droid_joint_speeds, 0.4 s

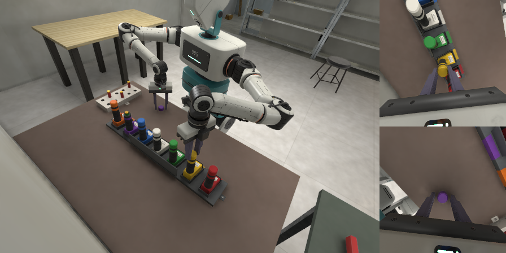R joints 95 28 -109 128 -97 74 41, 301 -84 19, 0 0 -100, 86 -51 0, 50. L joints 91 64 -73 94 -88 108 -61, 459 383 181, 0 1 -100, -100 3 0, 32. Torso joints 298. Base. Camera 779 674 747, -50 -51 -70, -77 63 9

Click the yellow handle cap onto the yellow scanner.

[0.00, 0.00, 0.00, 0.00, 0.00, 0.00, 0.00, 0.61, -0.05, 0.02, -0.01, 0.02, -0.02, -0.06, 0.00, 1.00, 0.000, 0.000, 0.000, 0.000]
